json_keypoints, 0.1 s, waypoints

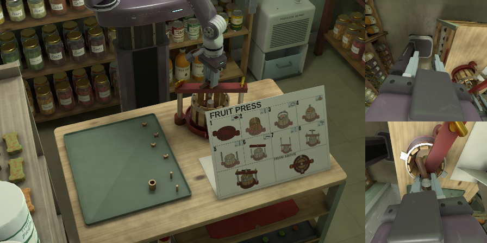R 422 103 1083, 0 0 -100, 95 31 0, 26. L 92 408 1132, 0 -1 -100, 99 -14 1, 38. Base. Camera 1647 -446 2173, -68 24 -69, 34 94 1
{"right": {"points": [422.2, 102.4, 1202.8, 400.3, 95.4, 1082.9, 443.6, 109.7, 1082.8]}, "left": {"points": [91.0, 409.0, 1252.2, 120.2, 403.7, 1132.4, 63.0, 411.6, 1132.1]}, "base": [0.0, 0.0, 0.000]}

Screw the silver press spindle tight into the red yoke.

{"right": {"points": [422.8, 104.5, 1202.5, 403.5, 109.7, 1082.5, 442.3, 99.7, 1082.5]}, "left": {"points": [92.4, 409.6, 1251.9, 120.7, 404.2, 1131.9, 63.6, 412.9, 1131.9]}, "base": [0.0, 0.4, 0.000]}
